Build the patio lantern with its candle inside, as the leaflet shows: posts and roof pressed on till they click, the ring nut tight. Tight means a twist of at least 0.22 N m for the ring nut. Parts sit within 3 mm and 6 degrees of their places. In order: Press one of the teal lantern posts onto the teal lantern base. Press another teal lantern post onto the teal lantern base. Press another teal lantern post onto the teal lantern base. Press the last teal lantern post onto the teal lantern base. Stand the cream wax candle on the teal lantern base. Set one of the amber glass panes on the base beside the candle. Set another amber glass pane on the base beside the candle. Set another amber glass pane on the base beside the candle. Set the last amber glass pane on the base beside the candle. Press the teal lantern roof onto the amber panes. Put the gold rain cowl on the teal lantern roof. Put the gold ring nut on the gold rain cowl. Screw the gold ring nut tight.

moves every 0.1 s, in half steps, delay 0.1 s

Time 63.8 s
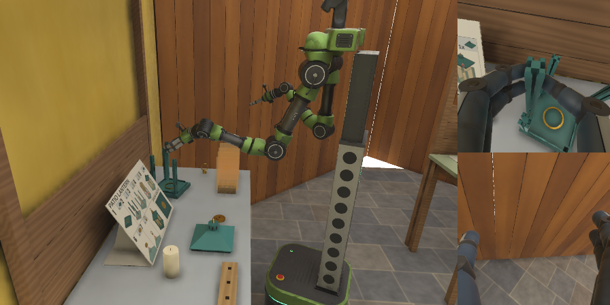C522 R558623788463537585580467550126t500425646i512574647m488574647e645647702 L430652636416554498498502600011t500514644i512486646m488486646e561641609

L583522620500538500500
L591536608499538497500
L584554587499536497500
L568568565501530498500
L547572539501522498500
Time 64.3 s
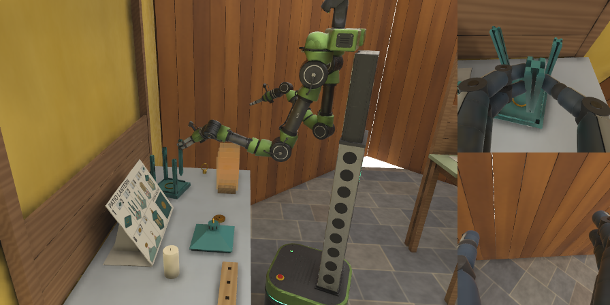C522 R558623788463537585580467550126t500425646i512574647m488574647e645647702 L446660657418555517522502597011t500514644i512486646m488486646e570644611

L528566521500514500500
L513546509500508500500
L507524504
hold
Lt500470483i500529484
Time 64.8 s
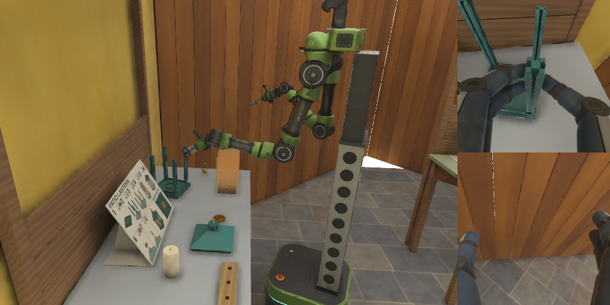C522 R558623788463537585580467550126t500425646i512574647m488574647e645647702 L449669660419555523528502596011t500514644i512486646m488486646e573644610

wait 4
L502498496
hold
hold
hold
L501502498498500499500
L500506500
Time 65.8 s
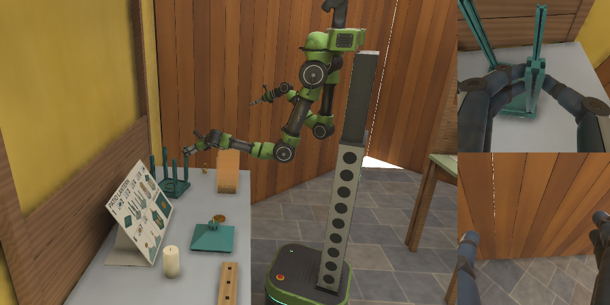C522 R558623788463537585580467550126t500425646i512574647m488574647e645647702 L449669660419555523528502596011t500514644i512486646m488486646e573644610

L500510500
L502514501
L503518499
L503522499
L503524499
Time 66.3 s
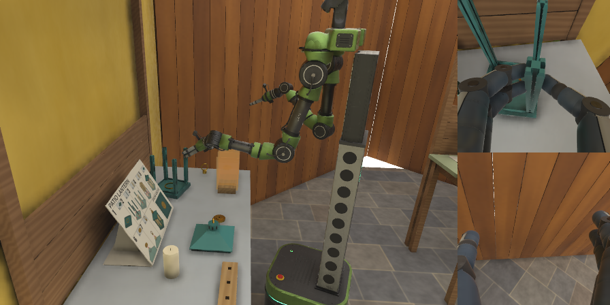C522 R558623788463537585580467550126t500425646i512574647m488574647e645647702 L449672660420555522529503596011t500514644i512486646m488486646e573644610

L503526499
L503526499
L503524499
hold
L504524497
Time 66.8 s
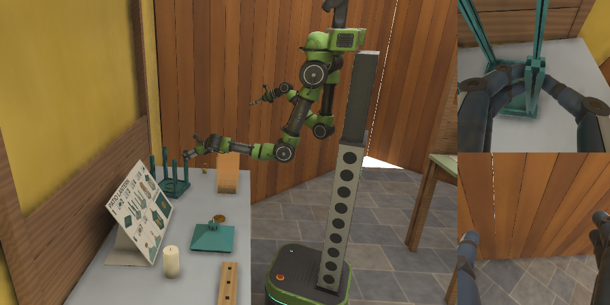C522 R558623788463537585580467550126t500425646i512574647m488574647e645647702 L449675660419554522528503596011t500514644i512486646m488486646e572644610

hold
Lt500468480i500527486m500529485
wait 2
L503512499t500483492i500514494m500516494
L503506499t500500501i500501500m500501500
L503500499t500501500i500499500m500499500
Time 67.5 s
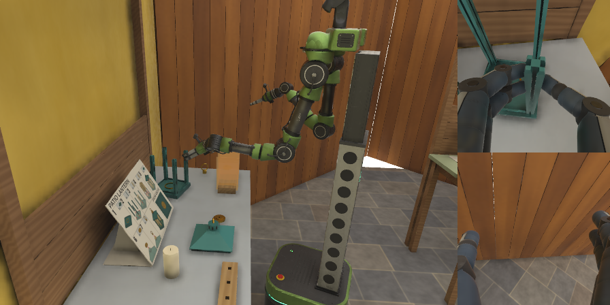C522 R558623788463537585580467550126t500425646i512574647m488574647e645647702 L449675660419554522528503596012t500515644i512485646m488485647e572644611

L504494497t500502500i500498500m500498500
L516474495t500503500i500497500m500497500
L530454488501498498500t500508500i500491500m500491500
L550434476503494495500t500520501i500483500m500483500
L562426457504488491500t500525501i500477500m500477500
